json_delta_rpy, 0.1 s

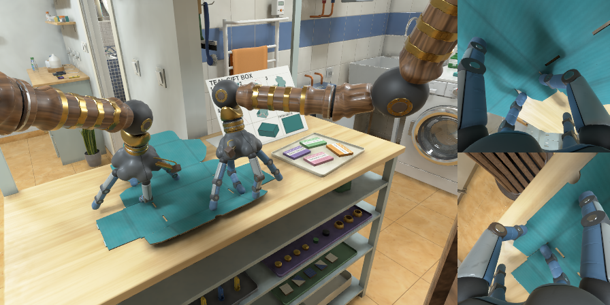R 513 -116 889, -32 0 -95, 95 0 -32, 47, tips 0 -32 181, 121 0 176, 0 34 178, -121 0 176. L 716 142 889, 38 0 -92, -92 0 -38, 46, tips 0 29 178, 124 0 174, -1 -37 181, -124 0 174. Base. Camera -68 329 1377, 75 -49 -44, -57 -82 -4

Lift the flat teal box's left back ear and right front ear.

{"right": {"position": {"x": 1.5, "y": 0.1, "z": 1.2}, "rotation": {"roll": 0.3, "pitch": 3.1, "yaw": -0.1}, "grip": 0.16}, "left": {"position": {"x": -1.7, "y": 0.3, "z": 2.4}, "rotation": {"roll": 0.1, "pitch": -3.7, "yaw": 0.3}, "grip": 0.16}}
